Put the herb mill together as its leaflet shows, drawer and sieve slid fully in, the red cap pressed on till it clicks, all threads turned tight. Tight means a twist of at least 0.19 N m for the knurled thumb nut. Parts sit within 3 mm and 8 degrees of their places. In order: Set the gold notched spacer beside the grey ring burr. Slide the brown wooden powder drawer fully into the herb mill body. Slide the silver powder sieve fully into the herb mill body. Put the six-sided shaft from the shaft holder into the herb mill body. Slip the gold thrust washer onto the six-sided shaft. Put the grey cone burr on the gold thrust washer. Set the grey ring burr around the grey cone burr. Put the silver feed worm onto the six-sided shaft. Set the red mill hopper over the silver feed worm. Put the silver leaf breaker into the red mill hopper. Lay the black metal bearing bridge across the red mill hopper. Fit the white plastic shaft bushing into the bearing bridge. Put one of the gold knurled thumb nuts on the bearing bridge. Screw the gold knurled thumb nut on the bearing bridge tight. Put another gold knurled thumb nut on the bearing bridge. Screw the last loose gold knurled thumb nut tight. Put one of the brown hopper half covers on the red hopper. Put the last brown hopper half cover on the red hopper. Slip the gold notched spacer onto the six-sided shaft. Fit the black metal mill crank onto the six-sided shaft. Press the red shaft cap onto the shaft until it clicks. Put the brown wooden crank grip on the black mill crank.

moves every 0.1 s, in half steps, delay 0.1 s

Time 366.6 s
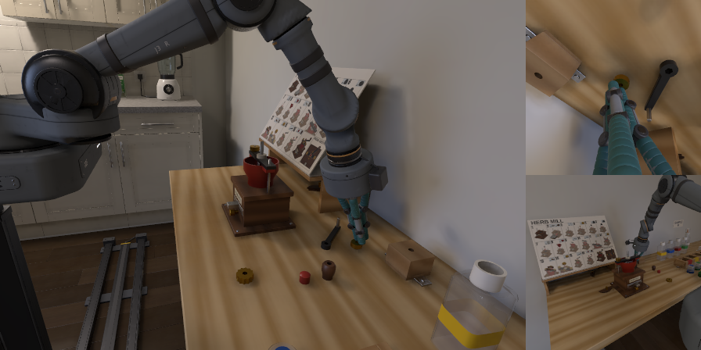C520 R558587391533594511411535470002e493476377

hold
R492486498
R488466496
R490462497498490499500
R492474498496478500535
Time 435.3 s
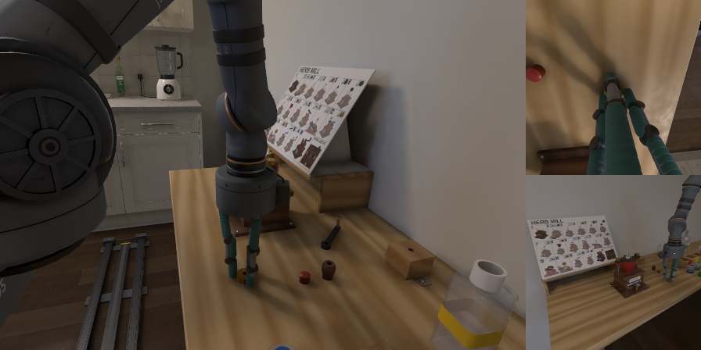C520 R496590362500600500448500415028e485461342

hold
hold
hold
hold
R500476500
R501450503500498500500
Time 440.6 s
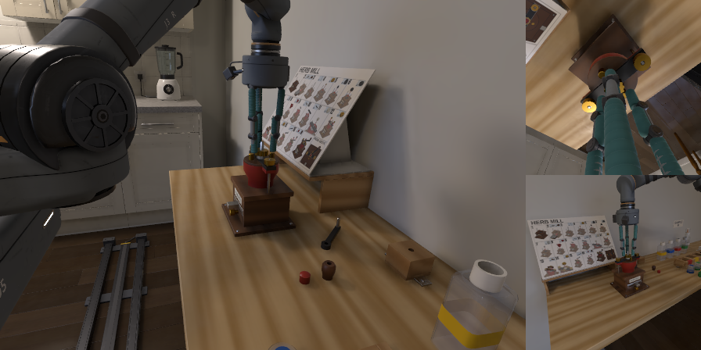C520 R503544422500600500532500405038e478464369

R500428500
R500440500
R500460500
R500480500
hold
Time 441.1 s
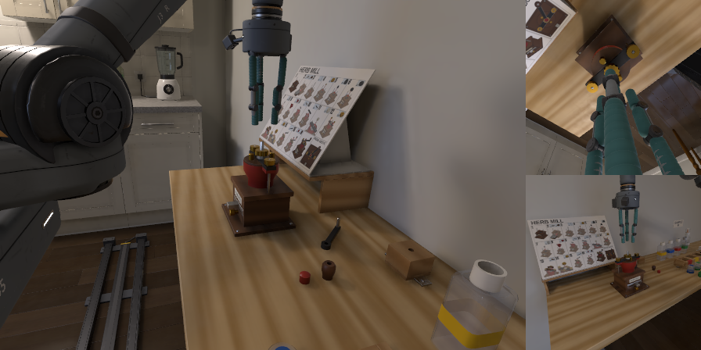C520 R503528422500600501532501405038e476461369

hold
hold
B500501500
B500509500
B500524500
B500540500
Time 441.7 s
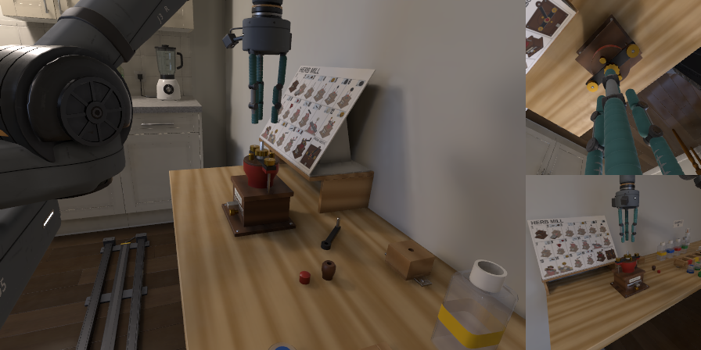C520 R503528423500600501532500405038e476462371

B500550501
B500551501
B500545500
B500534500
B500517500
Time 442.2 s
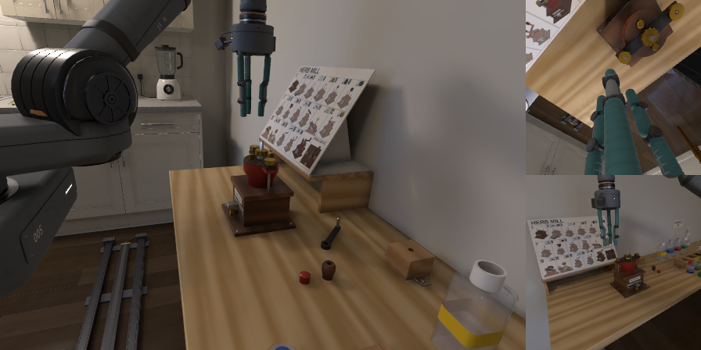C520 R494528447501600500532500405038e468462394

hold
hold
hold
hold
R497502505500498500500
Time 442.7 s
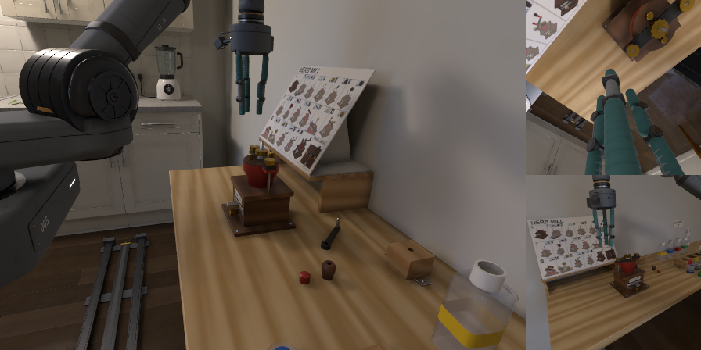C520 R494528450500600500532500405038e467462398

hold
hold
R501500498
hold
R500500500500500500495
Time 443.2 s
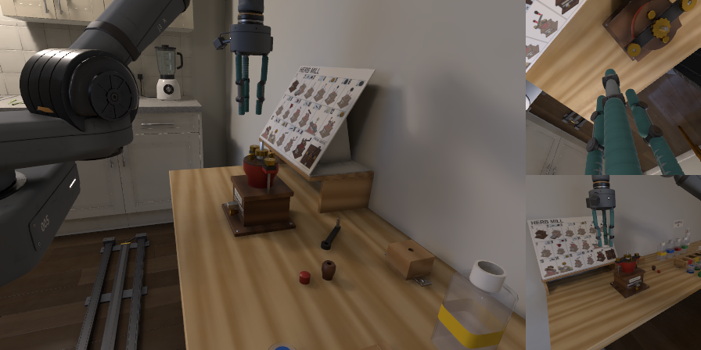C520 R493528450500600500533500405038e466461398

R511500488
R525500470500498500500
R544500446500496500500
R556498426500496500500
R565502414500494500500
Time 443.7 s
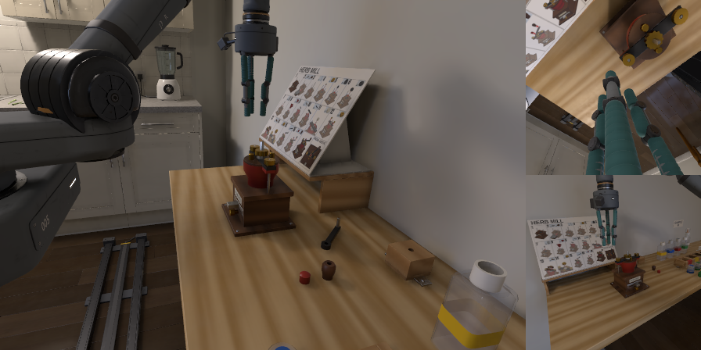C520 R498528444501600500534500406033e469459393

R568506411500494500500
R567520413499494502500
R567538418499494502500
R561558426500494500500
R553574433500494500500
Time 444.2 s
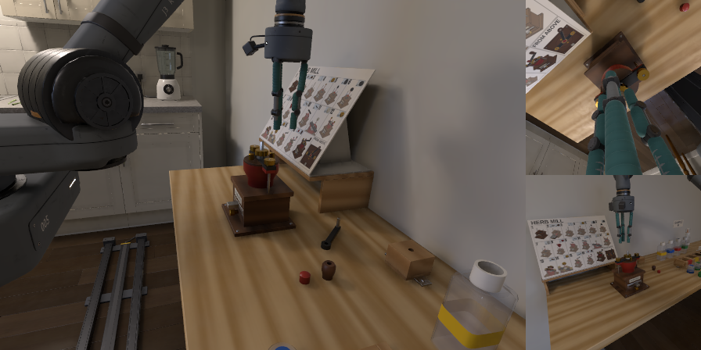C520 R516533421500600500539500408033e478455376

R545584440500494500500
R541590447500494500500
R543594448501494498500
R543594448501494498500
R541592447501494498500
